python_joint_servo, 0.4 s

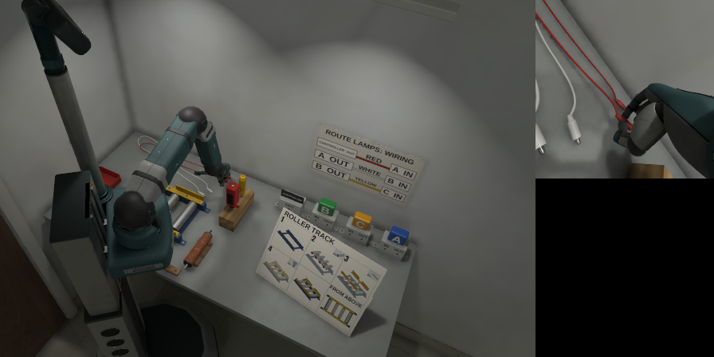R joints -51 69 96 -22 -11, 411 454 35, 9 -6 -99, 50 86 0, 1, tips 18 35 106, 19 56 108, 7 45 63. Torso joints 784. Base. Camera 169 -814 1473, 22 64 -73, 96 -26 7
arm.servo_j([-0.898, 1.199, 1.671, -0.380, -0.184])
arm.gripper.move(0.001)
arm.move_thumb(0.018, 0.035, 0.106)
arm.move_index(0.019, 0.056, 0.108)
arm.move_middle(0.007, 0.045, 0.063)
torso.move(0.784)
base.move(0.000, 0.000, 0.000)

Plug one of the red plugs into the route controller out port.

arm.servo_j([-0.885, 1.184, 1.657, -0.333, -0.208])
arm.gripper.move(0.000)
arm.move_thumb(0.019, 0.043, 0.102)
arm.move_index(0.020, 0.048, 0.103)
